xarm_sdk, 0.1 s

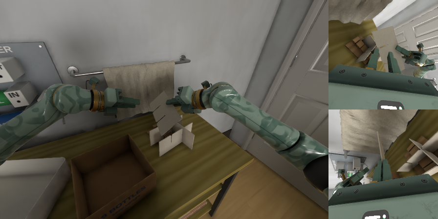R 665 -13 243, 54 73 -41, 24 -61 -76, 2. L 634 126 255, 58 -71 -40, -37 -67 65, 25. Base. Head 1 33. Camera 215 2 501, 84 2 -54, 2 -100 0
right.set_servo_cartesian([664.8, -13.3, 242.8, -118.7, -30.2, -21.0])
right.set_gripper_position(16)
left.set_servo_cartesian([634.4, 126.2, 255.4, 121.8, -40.0, 17.3])
left.set_gripper_position(194)
base.move(0.0, 0.0, 0.0)
head.move(1.1, 32.9)

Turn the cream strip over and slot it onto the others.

right.set_servo_cartesian([663.5, -9.9, 237.8, -126.4, -36.0, -13.8])
right.set_gripper_position(1)
left.set_servo_cartesian([622.3, 126.0, 249.1, 127.9, -45.1, 9.6])
base.move(0.1, 0.1, 0.0)
head.move(1.0, 33.0)
